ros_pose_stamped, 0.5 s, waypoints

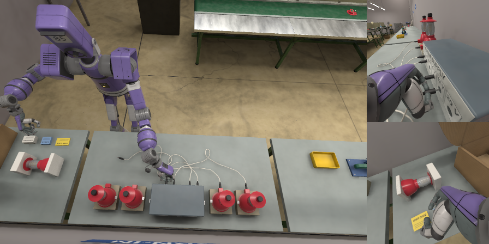R 341 -369 172, -2 70 -72, 74 -47 -48, 11, tips 17 28 106, 17 66 108, 6 43 74, -10 40 66. L 605 443 52, 50 -2 -87, 2 -100 3, 1, tips 17 -34 106, 19 -56 109, 7 -44 65, -10 -42 57. Base. Camera 833 515 1254, -48 1 -88, -3 100 3
right_pose: {position: {x: 0.3414, y: -0.3694, z: 0.1719}, orientation: {x: -0.846, y: -0.378, z: -0.144, w: 0.347}}
right_gripper: {position: 0.0113}
right_thumb: {thumb_x: 0.0171, thumb_y: 0.0282, thumb_z: 0.1062}
right_index: {index_x: 0.0174, index_y: 0.0658, index_z: 0.1076}
right_middle: {middle_x: 0.0063, middle_y: 0.0432, middle_z: 0.0737}
right_ring: {ring_x: -0.0101, ring_y: 0.0402, ring_z: 0.0656}
left_pose: {position: {x: 0.6052, y: 0.4428, z: 0.0523}, orientation: {x: 0.966, y: 0.014, z: 0.257, w: 0.013}}
left_gripper: {position: 0.0008}
left_thumb: {thumb_x: 0.0171, thumb_y: -0.0341, thumb_z: 0.1063}
left_index: {index_x: 0.0190, index_y: -0.0557, index_z: 0.1086}
left_middle: {middle_x: 0.0068, middle_y: -0.0441, middle_z: 0.0647}
left_ring: {ring_x: -0.0104, ring_y: -0.0422, ring_z: 0.0570}
base: {forward: 0.0000, left: 0.0000, turn_left: 0.000}

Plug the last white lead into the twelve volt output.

right_pose: {position: {x: 0.3424, y: -0.3703, z: 0.1711}, orientation: {x: -0.847, y: -0.377, z: -0.144, w: 0.346}}
right_gripper: {position: 0.0116}
right_thumb: {thumb_x: 0.0169, thumb_y: 0.0275, thumb_z: 0.1060}
right_index: {index_x: 0.0171, index_y: 0.0665, index_z: 0.1076}
right_middle: {middle_x: 0.0063, middle_y: 0.0433, middle_z: 0.0740}
right_ring: {ring_x: -0.0102, ring_y: 0.0405, ring_z: 0.0651}
left_pose: {position: {x: 0.6092, y: 0.4429, z: 0.0523}, orientation: {x: 0.966, y: 0.015, z: 0.259, w: 0.012}}
left_gripper: {position: 0.0002}
left_thumb: {thumb_x: 0.0177, thumb_y: -0.0387, thumb_z: 0.1042}
left_index: {index_x: 0.0200, index_y: -0.0494, index_z: 0.1045}
left_middle: {middle_x: 0.0068, middle_y: -0.0441, middle_z: 0.0648}
left_ring: {ring_x: -0.0104, ring_y: -0.0424, ring_z: 0.0565}
